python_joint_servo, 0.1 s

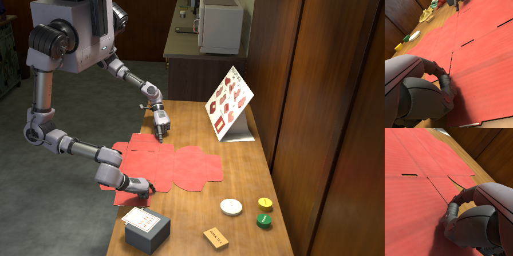R joints -15 7 101 48 -57 -62, 364 -196 779, 12 14 -98, 64 75 18, 0, tips 33 78 94, 26 110 121, 5 40 64, -11 37 59, -27 36 54. L joints -36 28 109 69 -41 -67, 238 284 778, 11 -13 -98, -64 75 -17, 0, tips 33 -78 94, 26 -110 121, 5 -40 64, -11 -37 59, -27 -36 54. Torso joints 560. Base. Camera 885 -1247 1763, -26 84 -49, 95 32 5
right.servo_j([-0.260, 0.127, 1.759, 0.831, -0.999, -1.083])
right.gripper.move(0.000)
right.move_thumb(0.033, 0.078, 0.094)
right.move_index(0.026, 0.110, 0.121)
right.move_middle(0.005, 0.040, 0.064)
right.move_ring(-0.011, 0.037, 0.059)
right.move_little(-0.027, 0.036, 0.054)
left.servo_j([-0.630, 0.495, 1.906, 1.208, -0.723, -1.172])
left.gripper.move(0.000)
left.move_thumb(0.033, -0.078, 0.094)
left.move_index(0.026, -0.110, 0.121)
left.move_middle(0.005, -0.040, 0.064)
left.move_ring(-0.011, -0.037, 0.059)
left.move_little(-0.027, -0.036, 0.054)
torso.move(0.560)
base.move(0.000, 0.000, 0.000)

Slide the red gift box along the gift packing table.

right.servo_j([-0.290, 0.146, 1.785, 0.840, -0.999, -1.080])
right.move_thumb(0.032, 0.078, 0.094)
right.move_index(0.027, 0.109, 0.121)
right.move_middle(0.005, 0.040, 0.065)
left.servo_j([-0.656, 0.498, 1.920, 1.210, -0.709, -1.176])
left.move_index(0.026, -0.110, 0.122)
left.move_middle(0.005, -0.040, 0.065)
left.move_ring(-0.011, -0.038, 0.059)
